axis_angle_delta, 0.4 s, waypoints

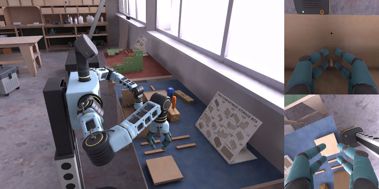R 361 -376 1118, 0 1 -100, -94 34 0, 26, tips 18 -21 130, 19 21 131, -19 21 131, -19 -21 131. L 407 245 892, 3 0 -100, 1 100 0, 14, tips 19 15 131, 19 -15 131, -19 -15 131, -19 15 131. Base. Camera 113 -1097 1735, 21 88 -43, 97 -23 -1

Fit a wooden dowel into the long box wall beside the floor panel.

right position: 0.0 0.0 0.0; rotation: -0.26 0.96 -0.10 0.1; gripper: 2.6; index: 0.0 0.0 0.0; middle: 0.0 0.0 0.0; ring: 0.0 0.0 0.0
left position: 0.0 -0.1 1.6; gripper: 0.4; thumb: 0.0 -0.6 0.0; index: 0.0 0.5 0.0; middle: 0.0 0.5 0.0; ring: 0.0 -0.4 0.0
base: 0.0 0.0 0.0
